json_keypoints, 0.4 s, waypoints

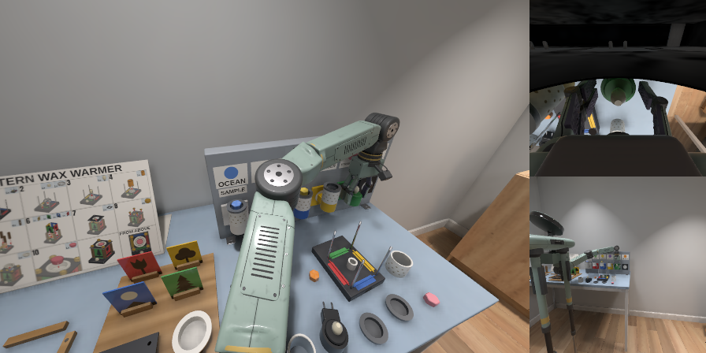R 628 -492 122, 4 0 -100, -1 -100 0, 68. Base. Camera 242 -28 499, 82 -27 -51, -31 -95 0
{"arm": {"points": [623.4, -492.3, 242.0, 628.5, -447.7, 122.3, 627.6, -536.0, 121.9]}, "base": [0.0, 0.0, 0.000]}

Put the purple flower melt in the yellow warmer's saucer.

{"arm": {"points": [565.1, -478.7, 236.9, 585.1, -438.7, 117.1, 545.5, -517.6, 116.7]}}
